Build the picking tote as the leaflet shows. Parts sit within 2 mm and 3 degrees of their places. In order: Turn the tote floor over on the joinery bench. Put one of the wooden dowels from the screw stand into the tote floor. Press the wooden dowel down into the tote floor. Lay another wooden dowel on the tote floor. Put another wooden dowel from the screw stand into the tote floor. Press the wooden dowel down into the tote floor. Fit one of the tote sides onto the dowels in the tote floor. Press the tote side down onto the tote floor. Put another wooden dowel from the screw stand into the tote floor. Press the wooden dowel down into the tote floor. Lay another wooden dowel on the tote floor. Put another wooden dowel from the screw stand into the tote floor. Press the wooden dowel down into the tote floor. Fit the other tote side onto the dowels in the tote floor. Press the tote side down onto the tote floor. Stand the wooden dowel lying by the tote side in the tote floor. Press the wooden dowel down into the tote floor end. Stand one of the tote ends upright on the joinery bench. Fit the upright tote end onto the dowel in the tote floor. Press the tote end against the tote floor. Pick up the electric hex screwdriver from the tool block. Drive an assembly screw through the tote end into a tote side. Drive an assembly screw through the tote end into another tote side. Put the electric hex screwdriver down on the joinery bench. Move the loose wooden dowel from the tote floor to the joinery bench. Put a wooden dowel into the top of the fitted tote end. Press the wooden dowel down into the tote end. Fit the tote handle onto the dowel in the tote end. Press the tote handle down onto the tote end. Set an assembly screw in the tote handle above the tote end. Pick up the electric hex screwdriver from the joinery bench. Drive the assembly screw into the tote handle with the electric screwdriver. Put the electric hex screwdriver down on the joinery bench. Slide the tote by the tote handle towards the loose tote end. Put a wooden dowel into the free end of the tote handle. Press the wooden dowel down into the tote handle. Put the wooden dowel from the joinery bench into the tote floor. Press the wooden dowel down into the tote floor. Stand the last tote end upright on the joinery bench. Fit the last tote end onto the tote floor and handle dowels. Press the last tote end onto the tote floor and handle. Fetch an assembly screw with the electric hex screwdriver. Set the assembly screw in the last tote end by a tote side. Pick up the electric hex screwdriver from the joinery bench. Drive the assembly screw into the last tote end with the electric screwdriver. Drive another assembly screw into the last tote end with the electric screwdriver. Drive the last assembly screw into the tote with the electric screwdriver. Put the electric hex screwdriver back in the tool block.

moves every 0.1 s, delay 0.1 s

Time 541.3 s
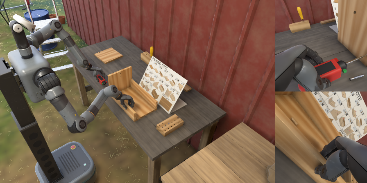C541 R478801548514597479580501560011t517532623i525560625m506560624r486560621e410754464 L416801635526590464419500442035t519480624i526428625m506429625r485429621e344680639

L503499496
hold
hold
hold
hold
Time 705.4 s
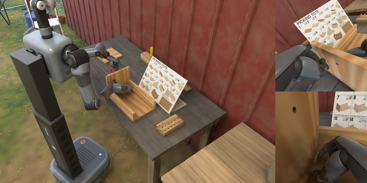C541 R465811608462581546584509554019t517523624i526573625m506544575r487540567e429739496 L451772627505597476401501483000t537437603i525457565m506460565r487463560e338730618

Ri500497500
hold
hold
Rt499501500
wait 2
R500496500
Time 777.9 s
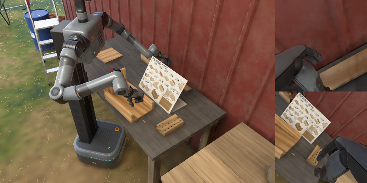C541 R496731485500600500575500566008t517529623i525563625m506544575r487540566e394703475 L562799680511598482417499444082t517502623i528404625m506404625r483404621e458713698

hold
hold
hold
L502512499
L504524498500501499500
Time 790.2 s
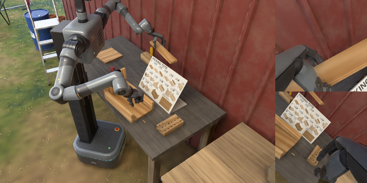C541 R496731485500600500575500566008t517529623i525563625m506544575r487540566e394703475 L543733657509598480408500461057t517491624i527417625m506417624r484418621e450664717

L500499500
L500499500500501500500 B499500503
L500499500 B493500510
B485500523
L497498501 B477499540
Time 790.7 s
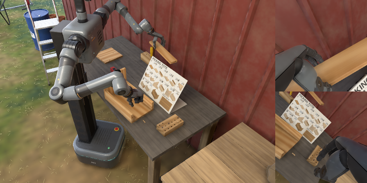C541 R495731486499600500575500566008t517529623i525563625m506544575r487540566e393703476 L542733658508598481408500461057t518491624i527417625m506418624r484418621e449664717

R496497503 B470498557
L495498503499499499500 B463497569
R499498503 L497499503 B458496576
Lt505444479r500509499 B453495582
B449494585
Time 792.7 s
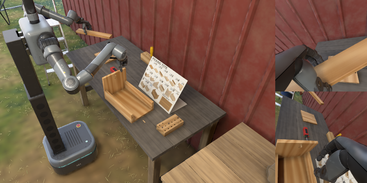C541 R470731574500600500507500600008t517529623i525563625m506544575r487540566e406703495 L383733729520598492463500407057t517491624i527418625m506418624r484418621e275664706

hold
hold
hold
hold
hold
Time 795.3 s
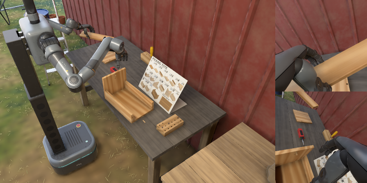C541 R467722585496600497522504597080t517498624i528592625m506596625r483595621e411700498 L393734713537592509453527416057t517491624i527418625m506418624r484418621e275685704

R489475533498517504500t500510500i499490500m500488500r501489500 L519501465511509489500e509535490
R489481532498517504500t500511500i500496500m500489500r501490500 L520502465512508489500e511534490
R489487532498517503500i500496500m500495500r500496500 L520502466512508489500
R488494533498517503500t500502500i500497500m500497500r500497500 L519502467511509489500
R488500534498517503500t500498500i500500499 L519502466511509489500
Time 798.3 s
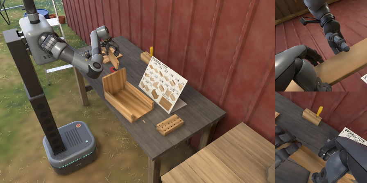C541 R445734632475597494585525546045t517516624i526578624m506578624r485579621e431705535 L433737650593527524473596494057t516491624i527418625m506418624r484418621e312726689

Lr499509499
Rt500505500i500496500m500495500r500494499 Lr499508499
Lr499508499
Rt500505500i500496500m500495500r500495500 Lr499508499
Rt500504500i500496500m500495500r500496500 Lt507443479r499508499
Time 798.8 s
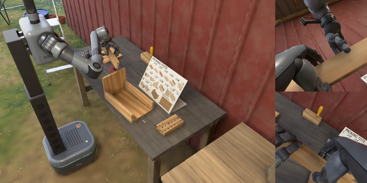C541 R445735632475597494585525545039t517519624i526575624m506574625r485574621e431705535 L433737650593527524473596494057t517491624i527418625m506418624r484418621e312726689

Rt500504500i500496500m500495500r500495500 Lr499508499
Rt500504500i500496500m500495500r500495500 Lr499508499
Rt500504500i500496500m500495500r500495500 Lr499508499
Rt500504500i500496500m500495500r500495500 Lr499508499
Rt500504500i500496500m500495500r500495500 Lr499508499
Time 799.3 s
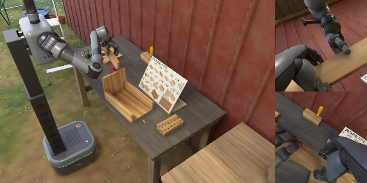C541 R445735632475597494585525545027t517525624i526569624m506567625r486568621e431705535 L433737650593527524473596494057t517491624i527418625m506418624r484418621e312726689

Rt500504500i500496500m500495500r500495500 Lr499508499
Rt500505500i500496500m500495500r500495500 Lr499508499
R500500499t500505500i500496500m500499500r500495500 Lr499508499
Rt499500500i500496501m500501500r500495500 Lr499508499
Ri500496500r500500499 Lr499508499
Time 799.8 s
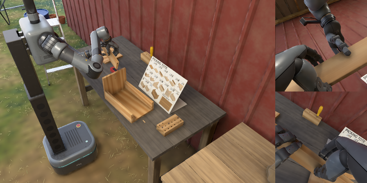C541 R445735632475597494585525546016t517530624i525563624m506561625r486561621e431705535 L433737650593527523473596494057t517491624i527418625m506418624r484418621e312726689

Ri499494500r500501499 Lr499508499
Rt500504499i500498499m500499499r500499500 Lt506443479r499508499
Rt503524492i499488495m500493497r500498499 Lr499508499
Rt506543479i498477489m500487494r500495498 Lr499508499
Rt509552467i497469483m500484492r501492497 L500500500r499508499
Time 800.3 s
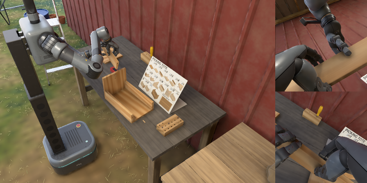C541 R445735631475597494585525545013t517531623i525560625m506561624r486560621e431705534 L433737650593527523473596494057t517491624i527418625m506418624r484418621e312725689

Lr499508499
R500499500t509549468 Lr499508499
Lr499508499
Lr499508499
Lr499508499
Lr499508499
Lr499508499
Lr499508499
Lt503469495i499517498m500509499r500504500
Lt500501500i500501500m500501500r500501500
Li500499500m500499500r500499500
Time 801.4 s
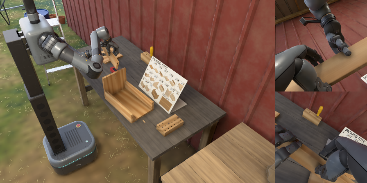C541 R445735631475597494585525546011t516533623i525560625m506560624r486560621e431705534 L433737650593527524474596494057t517492624i527418625m506418625r484418621e312726689

Lt500501500i500498500m500498500r500498500
Lt500500499i500498500m500498500r500497500
Lt500501500i500498500m500497500r500497500
Lt500507499i501492500m500492500r499492500
Lt500510500i501488500m500487500r499487500
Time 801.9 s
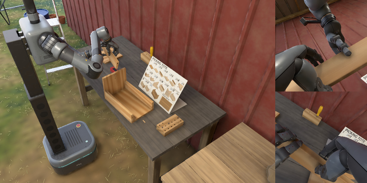C541 R445735631475597493585525545011t516533623i525560625m506560624r486560621e431705534 L433737650593527524474596494065t517496623i527414625m506414625r484414621e312726689

Lt500511500i501487501m500484500r499484500
Lt500511499i501490499m500485499r499486500
Lt500509498i501491498r499491500
Lt500505499m500496500
Ri497468483r501491496
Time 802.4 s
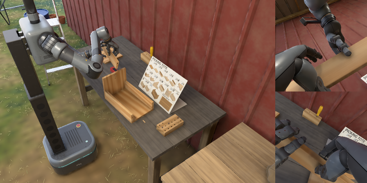C541 R445735631475597493585525545011t516533623i525560625m506560624r486560621e431705535 L433737650593527524474596494096t517512622i529396624m506394624r482394621e312726689

Li500499500
hold
hold
L494498499
L485495496
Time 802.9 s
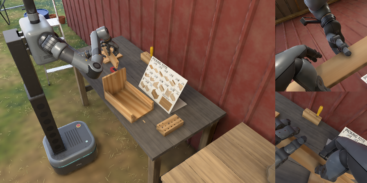C541 R445735631475597493585525545011t517533623i525560625m506560624r486559620e431705535 L432737650593527524474596494096t517513622i529394623m506393625r482393621e312726689

L477494495
L475493494
L481494495
hold
L499500500
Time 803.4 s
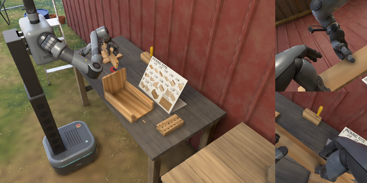C541 R445735631475597493585525545011t517533623i525561625m506560624r486559620e431705535 L422733647593527523474596494096t517513622i529394623m506393625r482393621e305724690

hold
L500500500
Lt505497501i500498499m500499500
Lt533476502i501491496m500491499r500497499
Lt557447490i503475485m500479494r499488495
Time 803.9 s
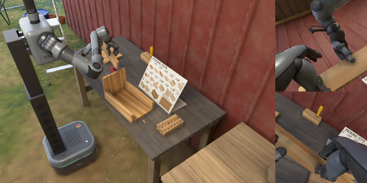C541 R445735631475597493585525545011t517533623i525561625m506560624r486559620e431705535 L422734648593527524474596494096t521511623i529394623m506392625r482393621e304724690

Lt553421470i504467476m500469488r498480490
Lt516413454i503474478m500471485r497475485
Lt484432461m500477484r497475482
Lt479465480
Lt490491496i500503502m500496496
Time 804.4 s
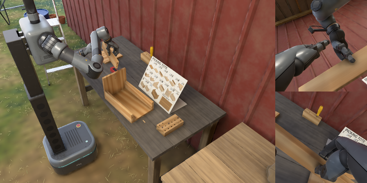C541 R445735631475597493585525545011t517533623i525561625m506560624r486559620e431705535 L422734648593527524474596494029t566401576i533361601m506350605r478358600e304724690

Lt499505507i496542518m500519513r501506505
Lt497516516i492584501m500575519r505554522
Rt510548469m500484492r501492497 Lt486525521i493587459m500604483r509596498
Lt477528519i497550444m500581446r507590456
Lt479521511m500536447r503549443
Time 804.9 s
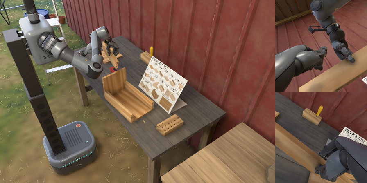C541 R445735631475597493585525545011t517533623i525561625m506560624r486559620e431705535 L422734648593527524474596494000t556419594i524456587m506444609r486437612e304724690

Lt487509504
Lt495502500m500500493
Lt497502501m500499495r500499494
R505496492 Lt498502501
R513490477501498498500
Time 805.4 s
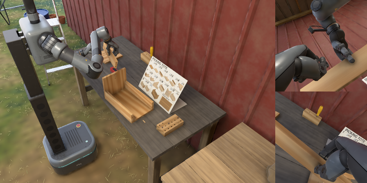C541 R445735631475597493585525546011t518533623i525561625m506560624r486558620e431705535 L422734648593527524474596494000t539435602i525458565m506460566r487463561e304724690

R518486468502497497500 L502504496499500504500t498500500
R518486467502497497500 L505510489496501511500
R518488468502497497500 L507514485493502516500t499500499i500499499
R517491469502497497500t507548469i497467482 L508515485492502518500
R518493469502497497500 L509516486492502518500e503508489
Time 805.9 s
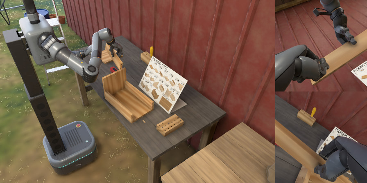C541 R456728613481598496584518551011t518533623i525561625m506560624r486558620e427699515 L425740642586548518454588487000t538436602i525457564m506460565r487462559e304727686

R520494466501496497500 L509516486492502517500t499500500
R523495461501496497500 L509516485493502517500
R525496458502496496500 L509517485493502518500
R525497456503496495500 L509516485493502518500e514507491
R525498455503496495500 L510516485492502518500e519505494
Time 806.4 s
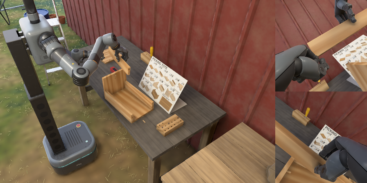C541 R468726595487599498581511557011t518533623i525561625m506560624r486558620e419692501 L429749635568573507430568478000t538436602i525457564m506460565r487462559e307731680

R525499457502496496500 L510517486492502518500t499499500i500501500
R524501460501496496500 L509518487493502518500
R522505463501497497500 L509518487493502518500
R519509467502497497500 L510517486492502518500
R517512471502497497500 L510517485492502518500e528497496
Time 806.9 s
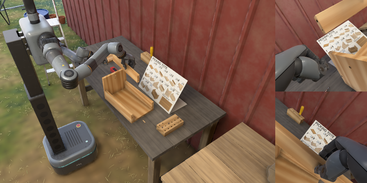C541 R482728572495600501577503563011t518533623i525561625m506560624r486558620e407687489 L434760627540591493411537474000t538437602i525458564m506460565r487462559e318733677

R514516476501498498500 L510518486493502517500
R512520480500499498500 L510518486493502517500t500499499
R509524485501499498500 L510518487492502518500
R506528490 L507514489494502514500
R503531494500499499500 L503506495497501507500
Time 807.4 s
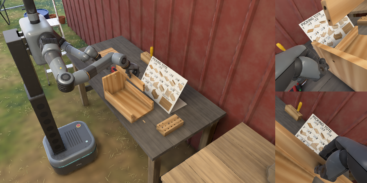C541 R489739561499600504575498566011t518533623i525561625m506560624r486558620e402691487 L439770618509597478403503474000t538437602i525458564m506460565r487462559e334731673

R501535497
R499539499
R499542500
R500543500t507548470
R500533501
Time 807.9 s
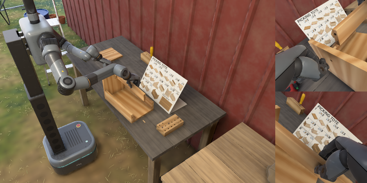C541 R489760560499600504575498567011t518533623i525561625m506560624r486558620e400699490 L439771618506597477403500475000t538436602i525458564m506460565r487462559e336731672

R499515500
hold
hold
R499498501
hold
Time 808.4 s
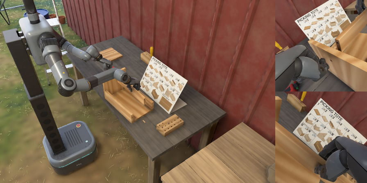C541 R489767560500600504575498567011t517533623i525561625m506560624r486558620e399703492 L439771618506597477403500475000t538436602i525458564m506460565r487462559e336731672

hold
hold
R500498501
hold
hold
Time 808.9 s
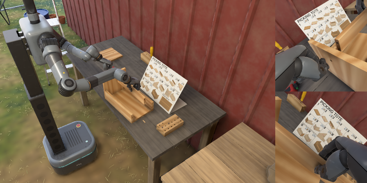C541 R489767560500600504575498567011t517533623i525561625m506560624r486558620e400703492 L439771618506597477403500475000t538436602i525458564m506460565r487462559e336731672

hold
R499501502501499501500 L504501497500500499500
R498502505502497502500 L508502494
R498503506502496502500 L509502493
R498503506501497501500 L508502494499500499500
L505501496
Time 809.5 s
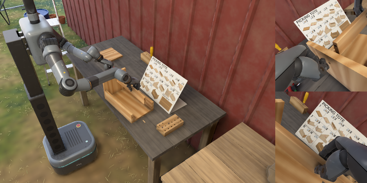C541 R489768562497600505572498569011t517533623i525561625m506560624r486558620e401703492 L442771616506597477403500475000t538436602i525458564m506460565r487462559e338731670

hold
R498498502 L500499499500500500500
R497499504 L500500499
R496500504500500501500
R496500504 Lt499499499
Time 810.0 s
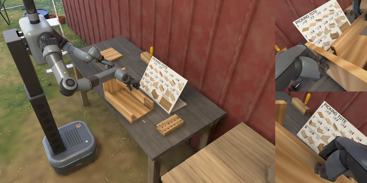C541 R488768564497600506571498570011t517533623i525561625m506560624r486558620e401704493 L443772615507597476403501475000t538437602i525458564m506460565r487462559e339731669

R496499506 L501500499
R494499507 L501500498t499498499
R493499508 L502499498
R492499510 L502500497
R492500511 L503500496t500496498
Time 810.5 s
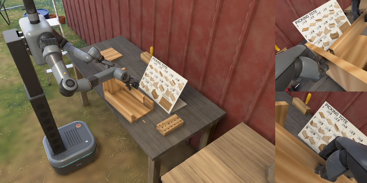C541 R486768565497600505572499570011t517533623i525560625m506560624r486558620e400705493 L443772614507597476403501475000t536438602i525458564m506460565r487462559e340731668

R492500511 L503500496
R492500511t510550468i497469484m500485493r500494498 L503500496
R493500510 Lt502495498
Lt502494497
Li500499500
